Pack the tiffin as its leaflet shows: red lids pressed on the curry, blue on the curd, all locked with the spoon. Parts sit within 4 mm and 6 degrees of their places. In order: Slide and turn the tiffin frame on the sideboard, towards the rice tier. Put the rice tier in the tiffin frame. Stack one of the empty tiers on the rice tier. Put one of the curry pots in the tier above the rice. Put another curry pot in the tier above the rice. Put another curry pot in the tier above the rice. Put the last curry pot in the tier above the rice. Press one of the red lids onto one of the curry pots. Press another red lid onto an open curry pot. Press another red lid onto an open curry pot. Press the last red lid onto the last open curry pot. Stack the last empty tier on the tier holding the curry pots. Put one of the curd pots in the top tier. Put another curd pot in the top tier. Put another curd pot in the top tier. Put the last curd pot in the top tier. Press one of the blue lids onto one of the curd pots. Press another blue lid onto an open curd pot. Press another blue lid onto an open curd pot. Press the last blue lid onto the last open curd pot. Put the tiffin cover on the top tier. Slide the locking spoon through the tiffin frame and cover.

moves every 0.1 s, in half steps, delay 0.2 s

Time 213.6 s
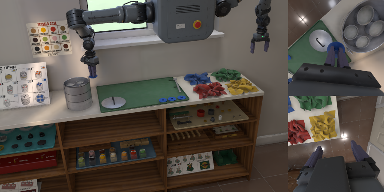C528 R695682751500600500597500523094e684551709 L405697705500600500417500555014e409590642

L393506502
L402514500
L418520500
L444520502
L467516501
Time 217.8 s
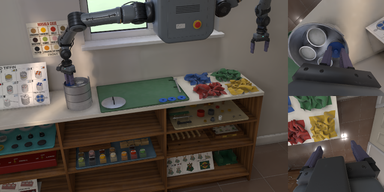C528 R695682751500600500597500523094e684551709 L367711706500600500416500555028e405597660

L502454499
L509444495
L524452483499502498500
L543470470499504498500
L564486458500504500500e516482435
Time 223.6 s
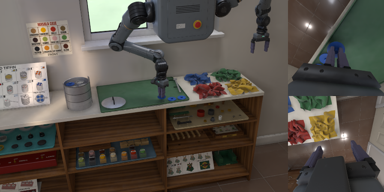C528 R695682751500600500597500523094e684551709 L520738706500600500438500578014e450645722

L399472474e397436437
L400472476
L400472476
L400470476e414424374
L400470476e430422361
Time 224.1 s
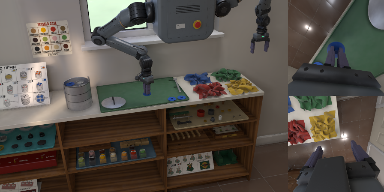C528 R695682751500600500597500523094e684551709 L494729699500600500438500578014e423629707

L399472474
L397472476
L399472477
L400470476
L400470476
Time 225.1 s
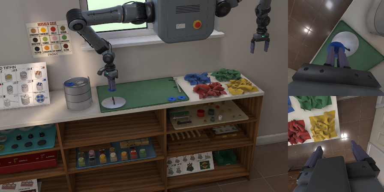C528 R695682751500600500597500523094e684551709 L438713686500600500438500578014e410589641

L399470477e522478461
L399470477e517484473
L396474484e508492488
L397478494e498500504
L401484514e487510521
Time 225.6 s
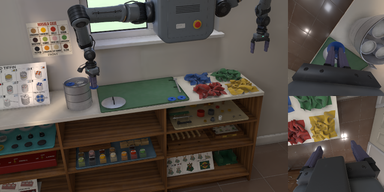C528 R695682751500600500597500523094e684550709 L410705680500600500438500578014e416583627

L404490535
L416498549498500501500
L431502551
L455504540
L474502522
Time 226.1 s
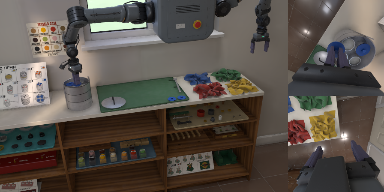C528 R694682751500600500597500523094e684551709 L383701686500600500438500578014e412586635

L488500510
hold
hold
hold
hold
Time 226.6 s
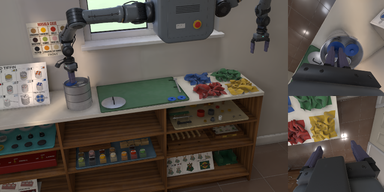C528 R695682751500600500597500523094e684551709 L376701692500600500438500578014e409588642

hold
L500502497
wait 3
L500504500498500501500
L500510500497500503500
L500522503495500504500
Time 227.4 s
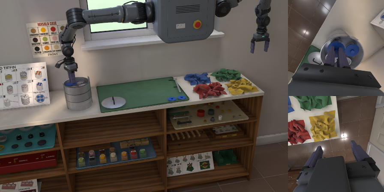C528 R695682751500600500597500523094e684551709 L376702691500600499438500578014e409588642

L500530503497500505500
L501526502
L502520499
L500514500
L500512500
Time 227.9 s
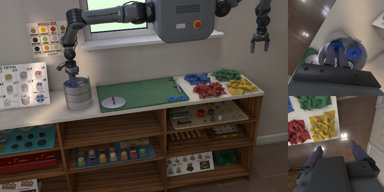C528 R695682751500600500597500523094e684551709 L376708692497600497437500578014e408590645

L500512500
L502514499
L504514499
L506518501
hold
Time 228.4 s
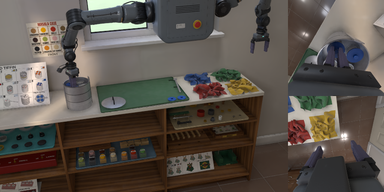C528 R694682751500600500597500523094e684550709 L376710691497600497437500578014e408591647

hold
L503506500
L500494500
L500486500
L498480501
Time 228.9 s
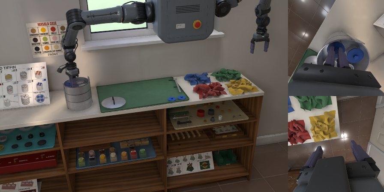C528 R694682751500600500597500523094e684551709 L376711691496600497437500578014e408591647

hold
hold
L500498500
hold
hold
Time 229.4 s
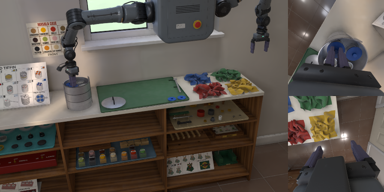C528 R695682751500600500597500523094e684551709 L376708692497600497438500578014e408590646

hold
L500508500
L500516500500500500514
L500514500
hold
hold
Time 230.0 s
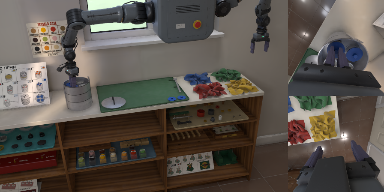C528 R695682751500600500597500523094e684551709 L376710692497600497438500578014e408590647

L500500500
hold
hold
hold
hold
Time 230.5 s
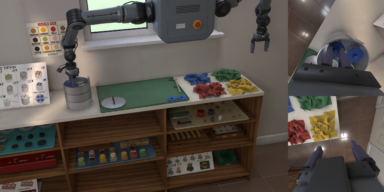C528 R695682751500600500597500523094e684551709 L376710692497600497437500578028e408591647

L500490500
L500474500
L503456500
L510448502500500500504
L529462504e510494474
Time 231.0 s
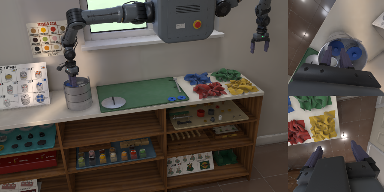C528 R695682751500600500597500523094e684551709 L376706692497600497438500578028e408590646

L551484505499498498500e508498478
L574504509499496498500e506498482
L591516513500494500500
L600522511500494500500
L601522510502494499500
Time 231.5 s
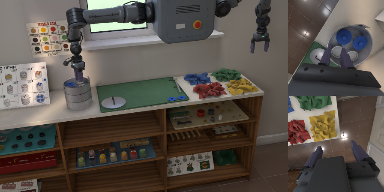C528 R695682751500600500597500523094e684551709 L390701693497600497436500577032e410588639

L601522513502494499500
L603522512500494497500
L601522513502496499500
L601522510502496499500
L601522513502494499500
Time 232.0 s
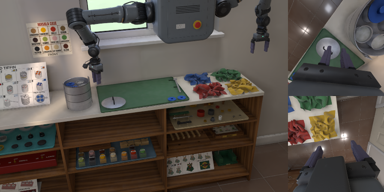C528 R695682751500600500597500523094e684551709 L418707696497600497432500573032e409589642

L601522513500494500500
L603522512499494498500
L601522513500494497500
L600522511502494499500e497546588
L600522511e503552598
